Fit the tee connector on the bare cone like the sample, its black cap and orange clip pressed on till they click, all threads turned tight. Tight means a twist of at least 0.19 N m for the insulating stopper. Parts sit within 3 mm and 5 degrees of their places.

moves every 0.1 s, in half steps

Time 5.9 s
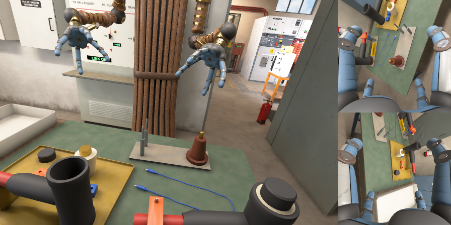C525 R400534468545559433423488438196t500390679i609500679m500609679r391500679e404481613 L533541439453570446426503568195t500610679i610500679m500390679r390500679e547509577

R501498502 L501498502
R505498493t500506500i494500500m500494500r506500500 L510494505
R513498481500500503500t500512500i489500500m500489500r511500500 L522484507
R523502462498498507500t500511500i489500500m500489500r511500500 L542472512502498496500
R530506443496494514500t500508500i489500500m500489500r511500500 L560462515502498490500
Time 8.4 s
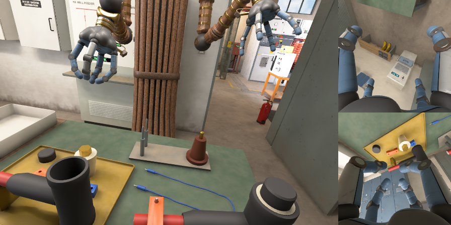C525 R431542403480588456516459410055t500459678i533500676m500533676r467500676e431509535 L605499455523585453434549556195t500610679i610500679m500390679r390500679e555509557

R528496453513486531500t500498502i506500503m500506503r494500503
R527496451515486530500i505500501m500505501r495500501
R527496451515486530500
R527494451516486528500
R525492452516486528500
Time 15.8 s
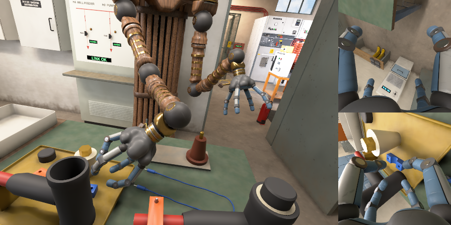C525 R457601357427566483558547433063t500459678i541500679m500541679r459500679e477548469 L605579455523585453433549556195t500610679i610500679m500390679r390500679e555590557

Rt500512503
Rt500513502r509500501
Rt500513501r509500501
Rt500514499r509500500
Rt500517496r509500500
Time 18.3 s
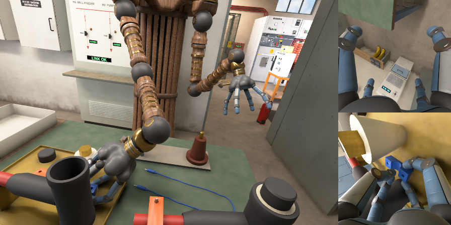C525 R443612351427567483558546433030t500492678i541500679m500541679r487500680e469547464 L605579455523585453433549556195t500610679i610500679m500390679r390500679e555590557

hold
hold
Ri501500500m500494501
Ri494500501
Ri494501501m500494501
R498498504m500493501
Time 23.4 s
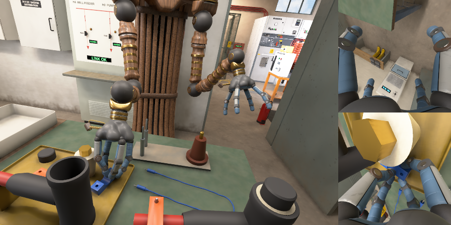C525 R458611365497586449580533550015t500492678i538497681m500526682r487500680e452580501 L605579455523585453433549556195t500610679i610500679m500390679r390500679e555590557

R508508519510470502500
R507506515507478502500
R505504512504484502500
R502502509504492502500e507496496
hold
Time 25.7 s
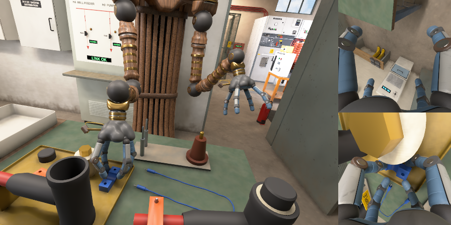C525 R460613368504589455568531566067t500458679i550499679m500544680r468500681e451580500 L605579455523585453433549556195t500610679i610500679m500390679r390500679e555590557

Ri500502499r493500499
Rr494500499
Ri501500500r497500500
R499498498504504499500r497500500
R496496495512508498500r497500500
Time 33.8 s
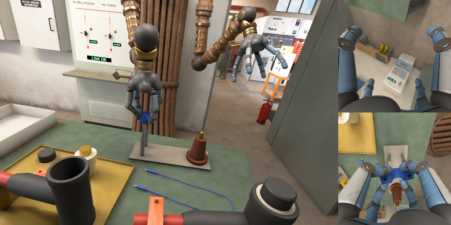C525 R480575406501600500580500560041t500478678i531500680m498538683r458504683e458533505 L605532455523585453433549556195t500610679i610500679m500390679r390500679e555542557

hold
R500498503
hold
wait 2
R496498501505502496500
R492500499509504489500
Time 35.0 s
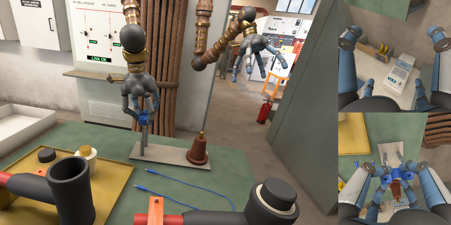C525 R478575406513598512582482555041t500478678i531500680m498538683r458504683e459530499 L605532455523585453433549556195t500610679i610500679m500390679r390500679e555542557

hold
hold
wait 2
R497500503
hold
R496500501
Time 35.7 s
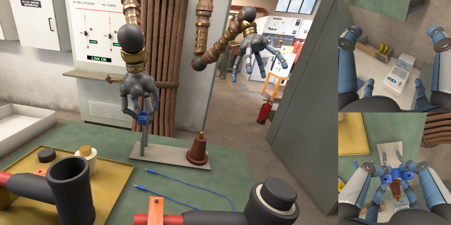C525 R478575406514598513582481554041t500478678i531500680m498538683r458504683e459530499 L605532455523585453433549556195t500610679i610500679m500390679r390500679e555542557

hold
hold
R500498503
R500502503
R503508503501500502500
R503512503
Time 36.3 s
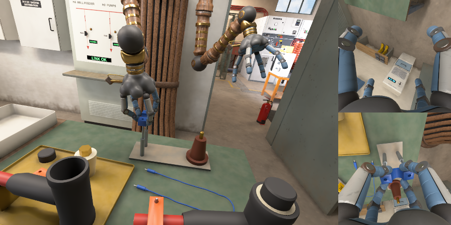C525 R478576406513598513582482554041t500478678i531500680m498538683r458504683e459530498 L605532455523585453433549556195t500610679i610500679m500390679r390500679e555542557

R501514502
R498516501
R497516503
R497520503
R500526503
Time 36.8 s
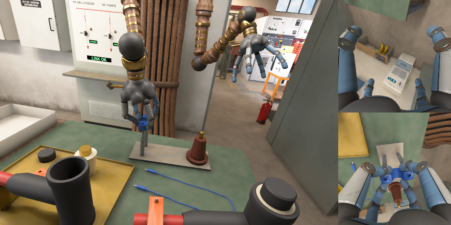C525 R479582406513598513582482554041t500478678i531500680m498539683r458504683e459530499 L605532455523585453433549556195t500610679i610500679m500390679r390500679e555542557

R498532501
R498534501498502501500
R498530501
R500524503500500500500
R497516503
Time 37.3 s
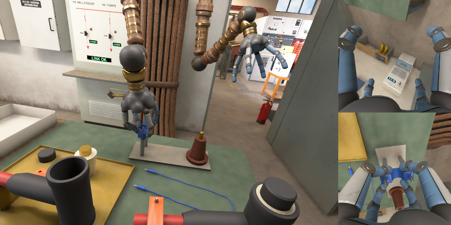C525 R479590406513598513583482553041t500478678i531500680m498538683r458504683e458531500 L605532455523585453433549556195t500610679i610500679m500390679r390500679e555542557

R497512503
R500508503
hold
hold
Rt500497501i496500499m502497499r505496499
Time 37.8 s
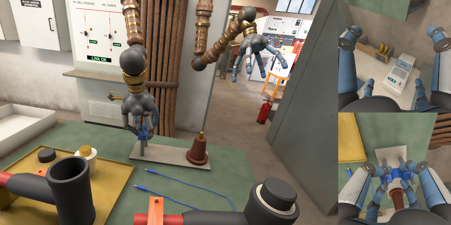C525 R479593406513598513583482554041t500478678i531500680m498539683r458504683e457531500 L605532455523585453433549556195t500610679i610500679m500390679r390500679e555542557

Rt500499501i499500500m501499500r502498500
Rt500500499i501500500m500501500r499500500
R497498503t500500499i503500500m500502500r499500500
Rt500499499i504500500m500503500r498500499
Rt500498500i504500500m500503500r497499499
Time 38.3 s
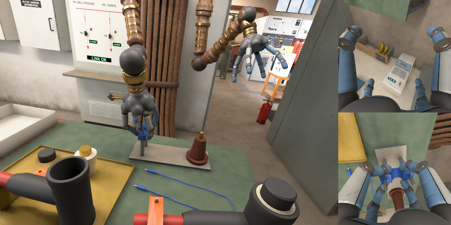C525 R479592406513598513583482554045t500476678i532499680m498540683r456504683e457531500 L605532455523585453433549556195t500610679i610500679m500390679r390500679e555542557

R498498501t500493500i506500500m500504499r496499499
Rt500486501i509500500m501505498r496497498
Rt500482501i512501499m501508497r494497497
Rt500481501i515501499m501511498r491497497
Ri510500499m501507498r493498498
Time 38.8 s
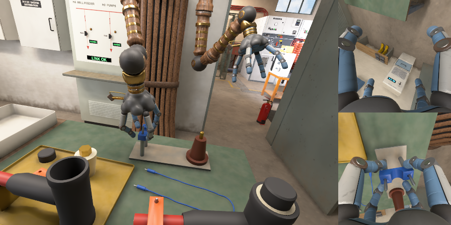C525 R479592406513598513583482554074t500456679i545500679m499549680r449501680e457531500 L605532455523585453433549556195t500610679i610500679m500390679r390500679e555542557

Rm501502499r497499499
Rr502500500
Rr503500500
hold
hold
Rr501500500
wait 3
R498484501t500494500i505500500m500505500r495500500
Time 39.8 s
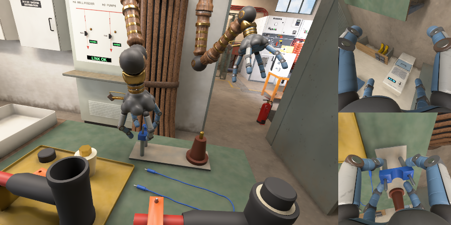C525 R479592406513598513583482554083t500449679i551500679m500551679r449500679e457531500 L605532455523585453433549556195t500610679i610500679m500390679r390500679e555542557

R498468501t500489500i511500500m500510500r489500500
R499462498t500485500i516500500m500515500r484500500e513492491
R498462494t500483500i518500500m500517500r483500500
R496466477494504500500t500483500i518500500m500518500r482500500
R490474461489510499500t500483500i518500500m500519500r482500500
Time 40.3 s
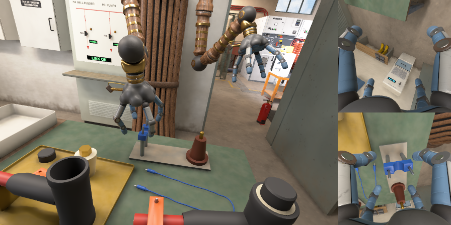C525 R478583402513599510584484552130t500425679i574500679m500574679r426500679e459529498 L605532455523585453433549556195t500610679i610500679m500390679r390500679e555542557

R487478456483516499500t500483500i518500500m500519500r482500500
R485478460477520501500t500483500i518500500m500518500r482500500
R484480466473522499500t500487500i513500500m500513500r487500500
R483484470472522498500r492500499
R483484470471522496500m500503499
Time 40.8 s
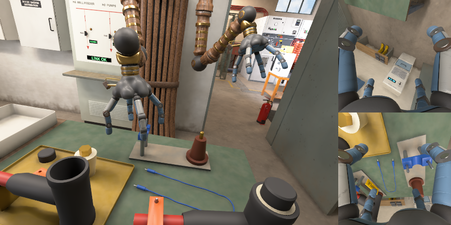C525 R474578390514598485592493537172t500404679i595500679m500595679r405500679e457531502 L605532455523585453433549556195t500610679i610500679m500390679r390500679e555542557

R483484470469520495500
R481484471469520495500
R481484471469520495500
R481484471471518493500
R480484473471518493500
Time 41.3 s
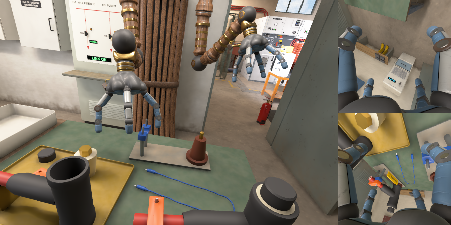C525 R469573380514589456598495521173t500404679i596500679m500596679r404500679e452536511 L605532455523585453433549556195t500610679i610500679m500390679r390500679e555542557

R476482468472520492500
R472480464475522489500
R466474453481526487500
R462472446490530485500e524486469
R461470439500530484500
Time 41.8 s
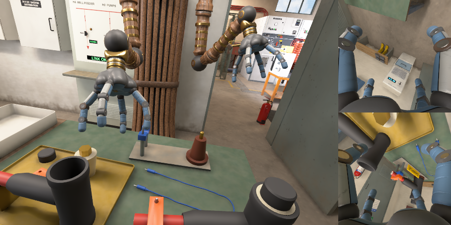C525 R461566367510579440599486498173t500404679i596500679m500596679r404500679e451536512 L605532455523585453433549556195t500610679i610500679m500390679r390500679e555542557

R463470437505530485500
R461470439508530485500
R462472440513528484500
R464474439515528484500
R468476438514528486500
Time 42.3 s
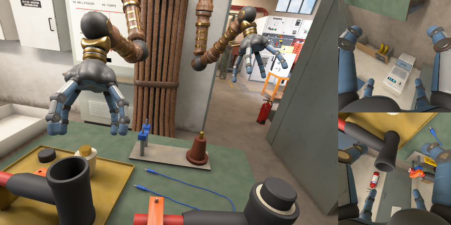C525 R451560349507585447591473469173t500404679i596500679m500596679r404500679e460524489 L605532455523585453433549556195t500610679i610500679m500390679r390500679e555542557

R473482437514528486500
R474488435514526486500
R481494437509520489500e501432418
R486500444505514493500e497442434
R493508464502508496500
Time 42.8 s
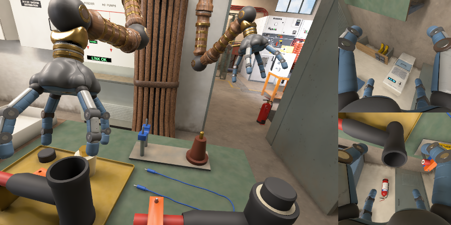C525 R445559332507589454580468449173t500404679i596500679m500596679r404500679e462507467 L605532455523585453433549556195t500610679i610500679m500390679r390500679e555542557

R497514487
R500510500
hold
hold
hold
hold
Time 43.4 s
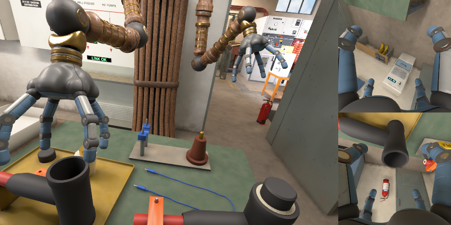C525 R445561331507589454580467449173t500404679i596500679m500596679r404500679e461506465 L605532455523585453433549556195t500610679i610500679m500390679r390500679e555542557

hold
hold
hold
hold
R500510503t500506499i496500499m500494500r506500500
R500524503t500512499i490500499m500488500r512500500
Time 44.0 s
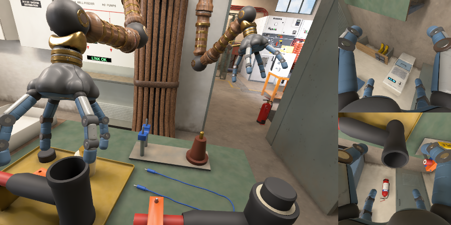C525 R446562331507589454580467449170t500405679i595500679m500595679r405500679e461506465 L605532455523585453433549556195t500610679i610500679m500390679r390500679e555542557

R498542501t500511499i489500499m500487500r513500500
R498556501t500507500i488500500m500487500r513500500
R498564504t500504500i487500500m500487500r513500500
R498560504t500504500i487500500m500487500r513500500
R498550504t500506500i487500500m500487500r513500500
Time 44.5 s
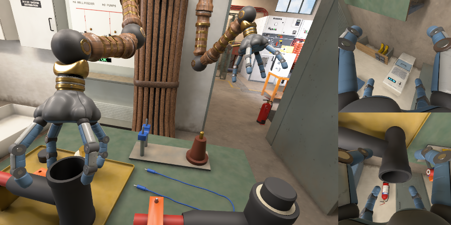C525 R445577330507589454580467449137t500418678i575500678m500574678r426500679e457507466 L605532455523585453433549556195t500610679i610500679m500390679r390500679e555542557

R498536504t500508500i487500500m500488500r512500500
R498522504t500509500i488500500m500488500r512500500
R500510503t500510500i488500500m500488500r512500500
Rt500512500i488500500m500488500r512500500
Rt500512500i489500500m500488500r512500500
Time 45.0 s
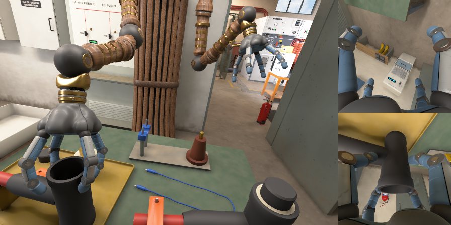C525 R445583331507589454580468449104t500432678i557500679m500556679r444500679e456508466 L605532455523585453433549556195t500610679i610500679m500390679r390500679e555542557

Rt500512500i489500500m500490500r510500500
Rt500512500i501500500m500502500r499500500
Rt500511501r499500500
Rt500499500i497501499m500496499r503500499
Rt500502498i487501497m500486497r513500497
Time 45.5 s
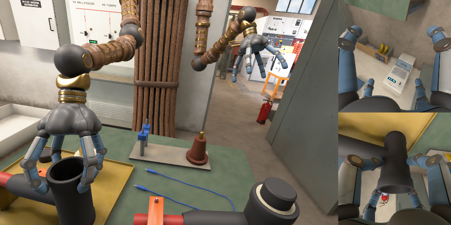C525 R445583330507589454580467449087t500448679i554500679m500555679r447500679e456508466 L605532455523585453433549556195t500610679i610500679m500390679r390500679e555542557

Rt500508496i478500494m500477493r522500493
Rt500514496i474500492m500472491r527501491
Rt500511497
R498496504t500514496i469502489m500470489r531502489
R500484506t500526490i455502479m500456479r545502478
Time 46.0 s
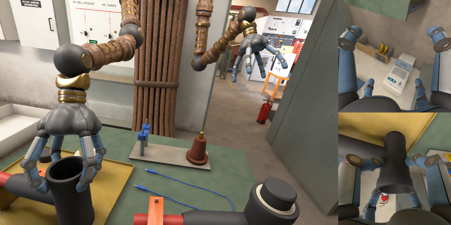C525 R445583330507589454580468449080t500450677i551498678m500550678r450498678e456508465 L605532455523585453433549556195t500610679i610500679m500390679r390500679e555542557

R501466504t500530487i450502474m500451474r550502474e512490495
R503440503i449504474
R509418508i449504473m499453476r549504474
R529416522t500531486m501455478r549507474
R549410540501498504500i449501473m503457479r549509474
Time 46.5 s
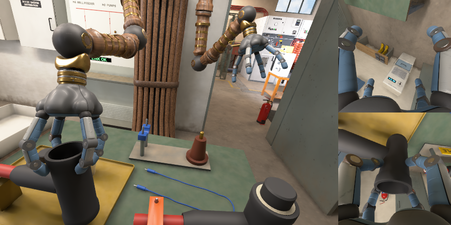C525 R448570332508588454579466449077t500450677i551499678m498546676r451493678e461509469 L604532455523585453434549557195t500610679i610500679m500390679r390500679e555542558

R568422552
R576438556e545512535
R582452559504498505500i449500473r549510474e544510536
R580454560e540510534
R581458562502498506500e535512536
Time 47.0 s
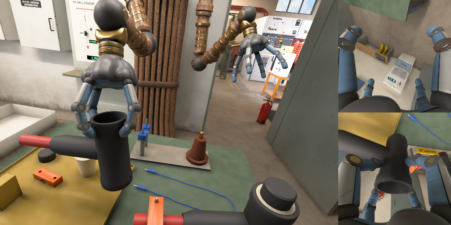C525 R468556347509589455580467450077t500450677i551498678m499546676r452494678e472515481 L605532455523585453433549556195t500610679i610500679m500390679r390500679e555542558

R581462565502496506500e533510535
R581462565504496505500e531506534
R580462566505498506500i448500473m503457480r549511474e532504531
R581462565504498507500e530502529
R581464565502496506500e530500529
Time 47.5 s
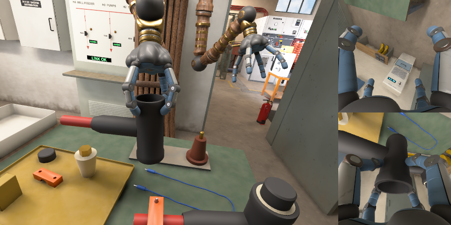C525 R490548365508590458582470451077t500450677i552498679m500546676r452495678e479519493 L605532455523585453433549556195t500610679i610500679m500390679r390500679e555542558

R581464565504496505500i448500472e529498528
R580466566e529498525
R580466566504498505500e530496527
R581468568505496506500e531494524
R581468568e532492523
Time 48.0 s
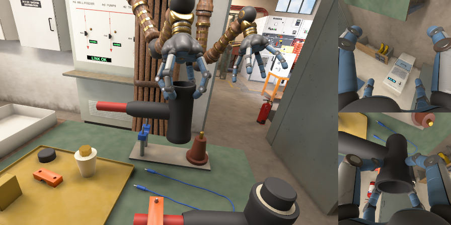C525 R513541382509591460583471453077t500450677i552497679m501546676r452496678e485520503 L605532455523585453433549556195t500610679i610500679m500390679r390500679e555542557

R580472566502498506500e532490525
R581476565502496506500i447500471m501457480r547511474e531490524
R577482563e528490521
R565494555e524492519
R552502543e519492516
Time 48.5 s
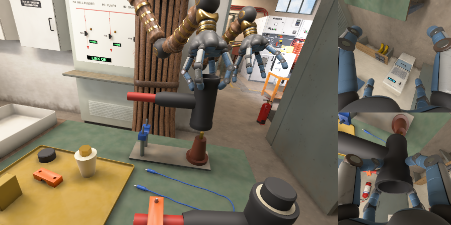C525 R535538399508592461584473454077t500450677i552497679m501547676r452496678e491520511 L605532455523585453433549556195t500610679i610500679m500390679r390500679e555542557

R529510528e509496508
R512512514e504498502
R500506506e505496496
Re508492494
hold
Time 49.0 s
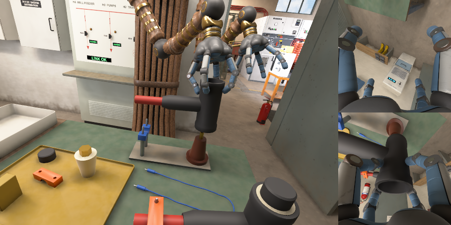C525 R539542402509592461584473454077t500450677i552497679m501547676r452496678e491521514 L605532455523585453433549556195t500610679i610500679m500390679r390500679e555542557

R497490505502498506500i447499471m501457481r547511474
R497490505501500507500
R497490505501500507500
hold
hold
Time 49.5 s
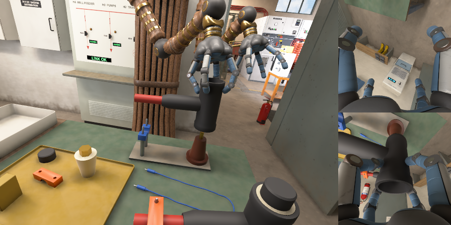C525 R539542402507592462585474454077t500451677i552497679m501547677r453497678e491521513 L605532455523585453433549556195t500610679i610500679m500390679r390500679e555542558

R497492503500500506500
hold
R497494503501500507500i446499470m500457481r547511474
R496502501503500510500
R497512500503500510500
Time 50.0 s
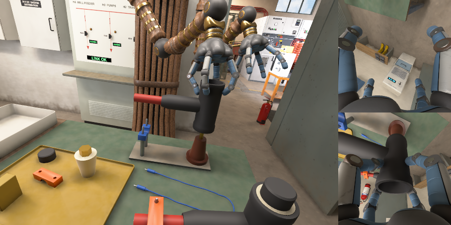C525 R539544401505593463586478454077t500451677i552497679m501547677r453497678e492520513 L605532455523585453433549556195t500610679i610500679m500390679r390500679e555542558

R497520500
R497522503500500506500
R495524504
R497526505
R497528505
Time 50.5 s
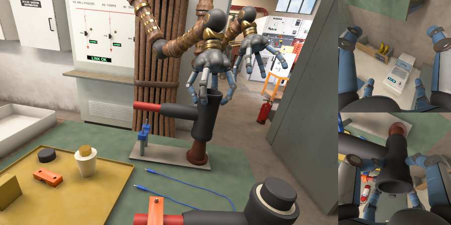C525 R539553401504593463586478454077t500451677i552497679m501547677r453497678e489522513 L605532455523585453433549556195t500610679i610500679m500390679r390500679e555542558

R497534505
R497542505e492506506
R497544503t501530486i446498469m499456480e494506505
R497544503e494504502
R495542504e493502501
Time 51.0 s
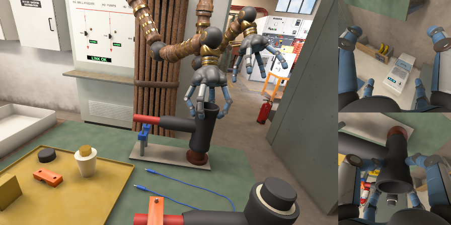C525 R539567401504593463586478454077t500451677i552497679m501547677r452497678e486525515 L605532455523585453433549556195t500610679i610500679m500390679r390500679e555542557

R497540505e494502502
R498530504e498500501
R498518504e503496500
R498510504t501530486m498457481e504494499
R497508505e503496497
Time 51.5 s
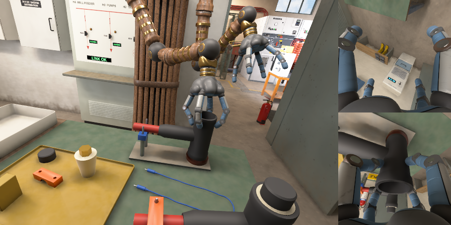C525 R539576401504593463586478454077t500451677i552497679m501547677r452497678e483526516 L605532455523585453433549556195t500610679i610500679m500390679r390500679e555542557

R497506505e503496497
R497506503e505494496
R498504504e507494496
R498504504t501529487i447498470r547512475e507494496
Rt501529487i446497469m499456481e506496498
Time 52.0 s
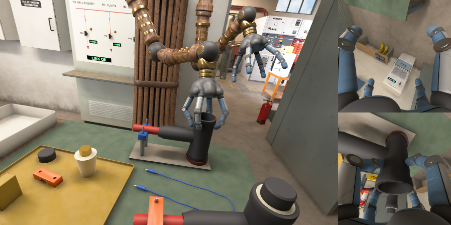C525 R539577401504593463586478454077t500451677i551498678m500547677r452497678e483527516 L605532455523585453433549556195t500610679i610500679m500390679r390500679e555542557

hold
hold
R497508503500500500500t500515494i470498488m500476493r526504490
Rt500501500i499500500m500499500r501500500
Rt500499500i501500500m500501500r499500500
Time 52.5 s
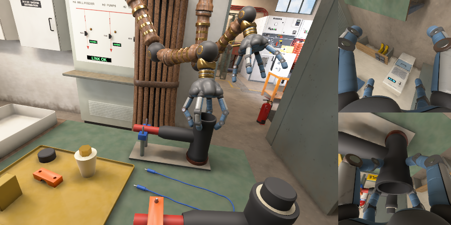C525 R539578401505593463586477454080t500450677i552498679m500549678r450497679e482527516 L605532455523585453433549556195t500610679i610500679m500390679r390500679e555542557

Rt500499500i501500500r499500500
Rt500498500i501500500m500501500r499500500
Rt500498500i502500500m500502500r499500500
Rt500490501i509501500m500511500r489501500
R497498503t500481502i516501500m500517501r483502500
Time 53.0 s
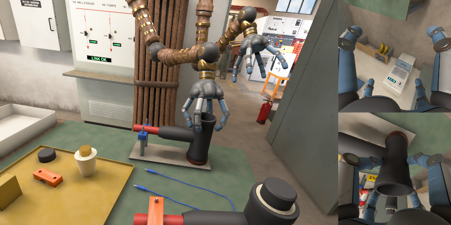C525 R539579401504593463586478454094t500442678i558499679m500555678r443498679e483527516 L605532455523585453433549556195t500610679i610500679m500390679r390500679e555542557

R497492503t500479501i518501500m500520501r481502500
R497486503t500483501i516501500m500518501r483501500
R497474503t500493500m500512500r489501500
R497460503
R498448501
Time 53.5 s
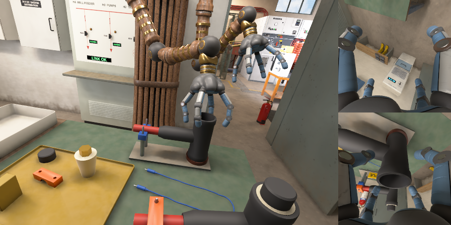C525 R539572401504593463586478454134t500423679i577500679m500576679r424500679e483526516 L605532455523585453433549556195t500610679i610500679m500390679r390500679e555542557

R498440501e523484493
R497440503
R497444503
R496458501
R498472501
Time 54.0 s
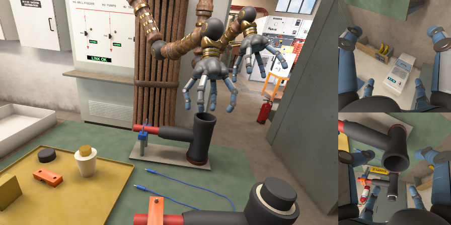C525 R539558401504593463586478454134t500423679i577500679m500577679r423500679e487524515 L605532455523585453433549556195t500610679i610500679m500390679r390500679e555542557

R498486501
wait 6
R496498501
hold
hold
R497498503
R497496503t500503500i497500500m500497500r503500500
R491482502t500509500i491500500m500491500r508500500
